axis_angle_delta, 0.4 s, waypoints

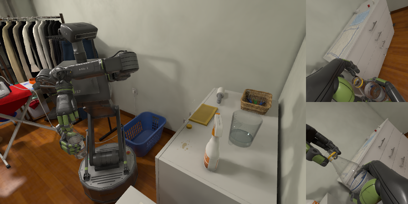R 432 13 43, 42 91 0, 90 -42 7, 26, tips 16 26 123, 20 71 124, 4 63 124, -12 65 121, -28 71 109. L 429 -10 147, 0 1 -100, -99 -17 -1, 61, tips 15 -9 124, 24 -85 126, 7 -85 125, -10 -41 66, -22 -39 59. Camera 1033 276 562, -86 13 -49, 17 99 -3

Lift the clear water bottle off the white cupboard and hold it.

right position: 0.0 0.0 0.0; gripper: 1.1; thumb: 0.1 3.2 -1.2; index: 0.0 -1.6 -0.4; middle: 0.0 -0.9 -0.4; ring: 0.0 -0.6 -0.2; little: 0.0 -0.3 0.0
left position: 0.0 0.2 3.3; rotation: -0.05 0.18 0.98 0.5; gripper: 6.0; thumb: 0.0 0.1 0.0; index: 0.0 0.0 0.0; middle: 0.0 0.0 0.0; ring: 0.0 0.1 0.0; little: 0.0 0.0 0.0
